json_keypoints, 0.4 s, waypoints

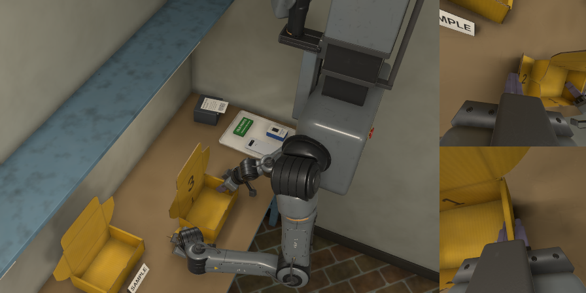R 390 -95 26, 55 1 -83, 1 -100 0, 13. L 391 250 100, 38 -30 -88, 4 -94 34, 0. Base. Camera -88 1005 1603, 27 -61 -74, -91 -42 2
{"right": {"points": [323.4, -96.0, 126.4, 389.5, -78.2, 26.5, 389.9, -111.2, 26.3]}, "left": {"points": [345.2, 285.5, 205.1, 391.2, 240.5, 103.3, 390.3, 259.4, 96.5]}, "base": [0.0, 0.0, 0.000]}

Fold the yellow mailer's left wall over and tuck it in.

{"right": {"points": [319.9, -96.4, 117.2, 389.2, -83.1, 19.4, 389.4, -106.8, 19.2]}, "left": {"points": [345.5, 235.4, 216.9, 391.4, 149.4, 136.9, 390.3, 217.6, 100.5]}}
